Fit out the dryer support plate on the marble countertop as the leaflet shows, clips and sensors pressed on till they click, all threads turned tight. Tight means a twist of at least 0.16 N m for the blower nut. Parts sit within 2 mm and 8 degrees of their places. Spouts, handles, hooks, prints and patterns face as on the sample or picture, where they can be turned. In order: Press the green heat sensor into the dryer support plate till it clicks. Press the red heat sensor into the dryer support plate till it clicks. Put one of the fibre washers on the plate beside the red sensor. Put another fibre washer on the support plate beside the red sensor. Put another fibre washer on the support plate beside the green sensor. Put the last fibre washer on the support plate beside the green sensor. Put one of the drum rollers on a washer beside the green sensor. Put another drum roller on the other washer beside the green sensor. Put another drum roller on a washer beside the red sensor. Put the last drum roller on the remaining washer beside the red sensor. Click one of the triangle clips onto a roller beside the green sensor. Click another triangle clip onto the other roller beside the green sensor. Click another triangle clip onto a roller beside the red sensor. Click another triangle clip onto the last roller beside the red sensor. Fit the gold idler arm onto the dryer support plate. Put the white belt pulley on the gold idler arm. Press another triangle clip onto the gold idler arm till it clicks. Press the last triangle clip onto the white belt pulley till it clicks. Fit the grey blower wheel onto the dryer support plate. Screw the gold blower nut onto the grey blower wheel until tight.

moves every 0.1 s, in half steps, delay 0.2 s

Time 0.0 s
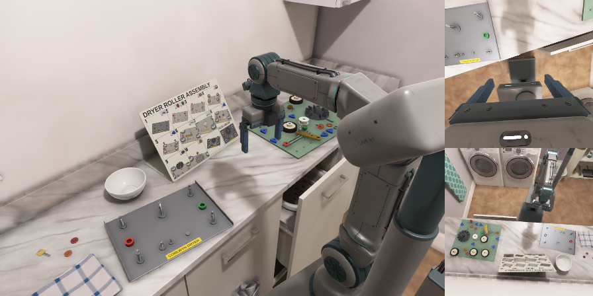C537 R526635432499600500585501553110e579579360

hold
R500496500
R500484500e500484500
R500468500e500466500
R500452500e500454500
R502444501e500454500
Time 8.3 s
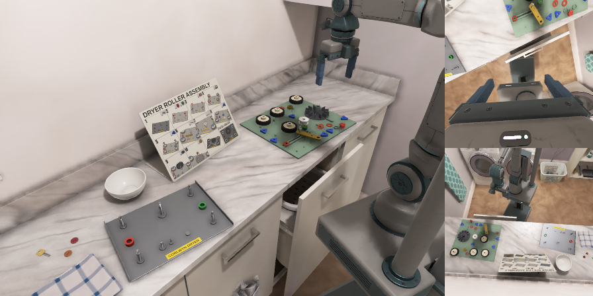C537 R588608482499600500591501542110e631553406

B513501558
R502500501 B512501551
B510501543
B508501536
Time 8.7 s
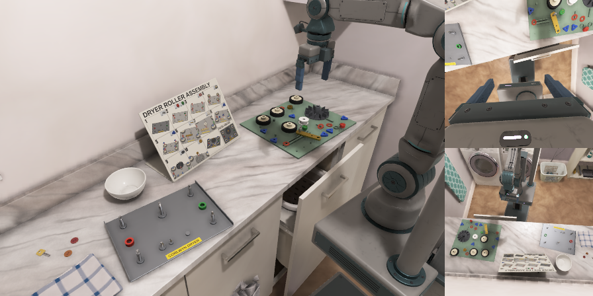C537 R568608476500600500580501560110e626553409

B506501527
B505501518
R502500501 B503501510
hold
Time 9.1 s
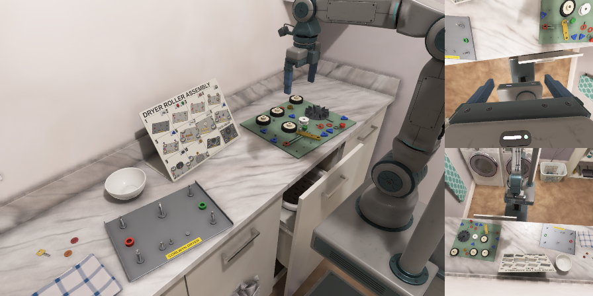C537 R558609471500600500573501568110e623553411

R502500501
hold
hold
hold
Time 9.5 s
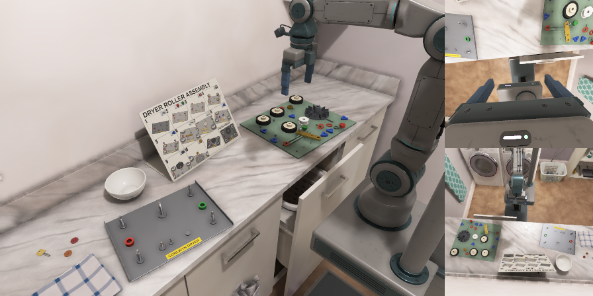C537 R556609470500600500572501570110e623553411

hold
B503500501
B513500503
B527500505
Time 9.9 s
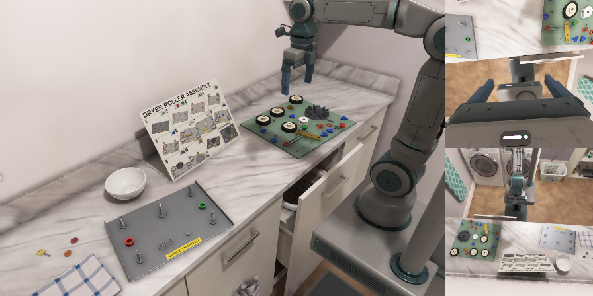C537 R556609470500600500572501570110e623553412

B535500506
B531500505
B516500503
hold
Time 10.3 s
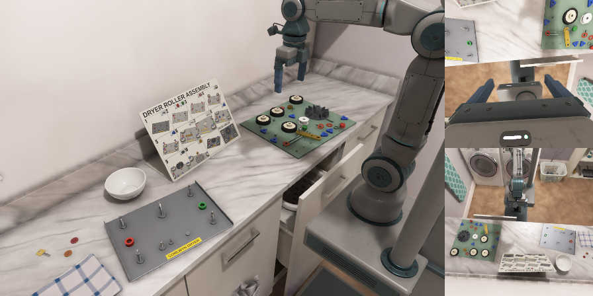C537 R551608474499600500571501570110e616553418

hold
hold
hold
hold
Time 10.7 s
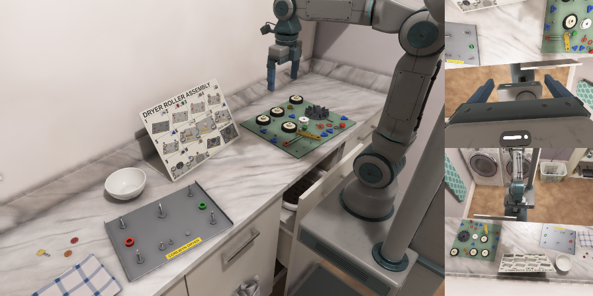C537 R547608478499600500571501571110e613553421

hold
hold
hold
R509514515500504500496
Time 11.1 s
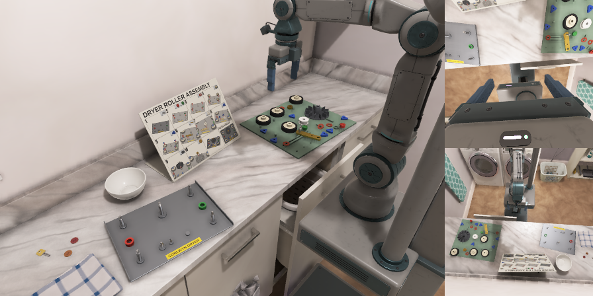C537 R546609478500600500571501571110e614553421

R520532533500508500489
R533552557500514500500
R541566569500518500492
R546574578500520500500
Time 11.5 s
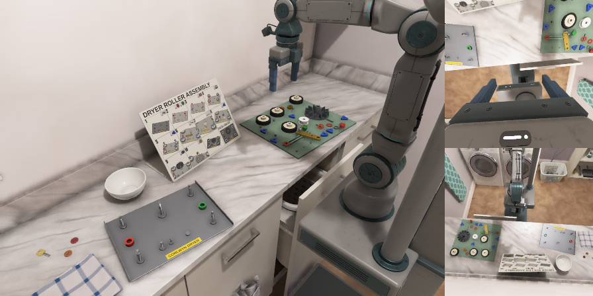C537 R548611481500600500573501569099e613553421

R545574580500520500492
R547574581500522500500
R547574579500522500492
R547576579500520500500
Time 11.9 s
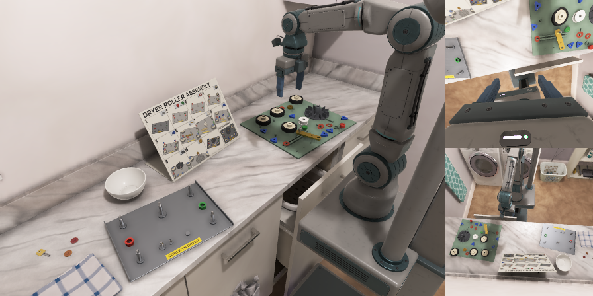C537 R557626497499600499581501558083e609553427

R545574580503520499493
R545574580503520499500
R546574578501520498492
R547574579500522500500
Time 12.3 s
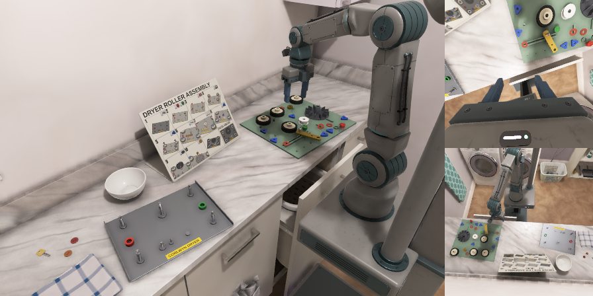C537 R566641513499600499589501546068e603554438

R545574580502522501492
R547574581502520501500
R545574580500520500492
R547576581501520498500
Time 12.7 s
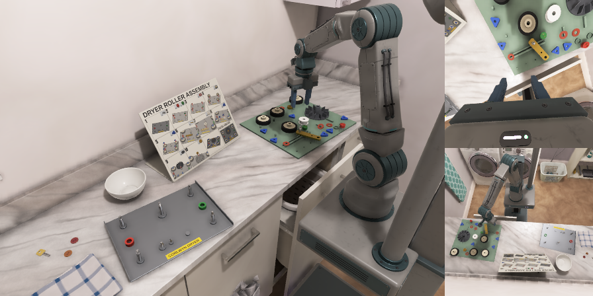C537 R576657529500600499595501532052e598559453

R546576578503520499493
R542580572502520501500
R535584562502518501500
R524578544500512500500
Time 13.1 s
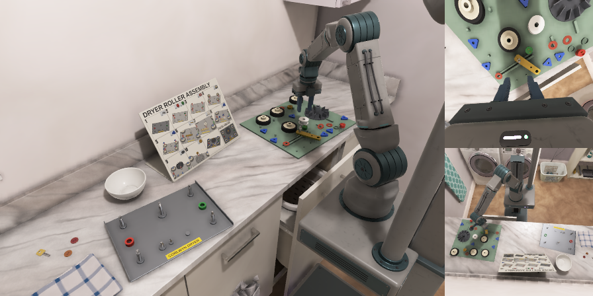C537 R584670544500600499598500520037e594568470

R512562523
R504540506
R499522502
R500510500
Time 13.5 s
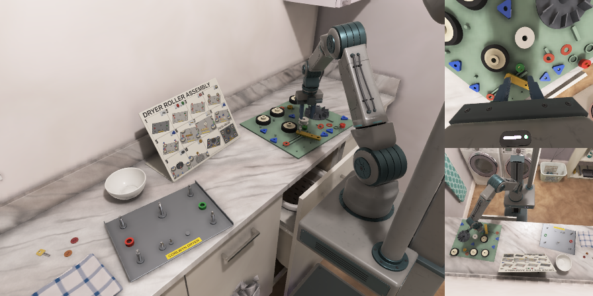C537 R591688555500600499600500509037e593577484

hold
hold
hold
hold
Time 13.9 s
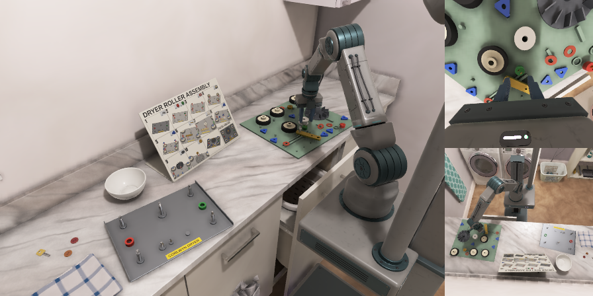C537 R591691555500600499600500509037e593579485

R500514504500506500500
R502528510500512500500
R503540512501514498500
R504540511501514498500
R502536505
